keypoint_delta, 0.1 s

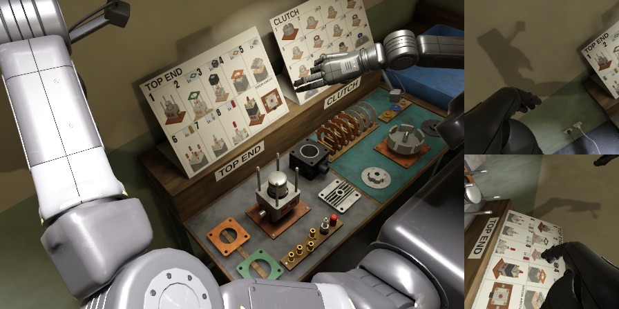R 171 590 808, -46 67 59, -87 -21 -44, 96, tips 15 -12 123, 23 106 124, 6 106 125, -10 40 67, -21 39 60. L -274 344 427, 0 100 0, 62 0 -78, 96, tips 15 12 123, 21 -106 124, 4 -106 125, -13 -107 122, -28 -104 102. Base. Camera 1787, -7 72 69, 100 10 0

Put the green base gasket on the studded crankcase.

R522529494553548432537559465t500500500i500500500r500500500l500500500 L500500500 B500500500
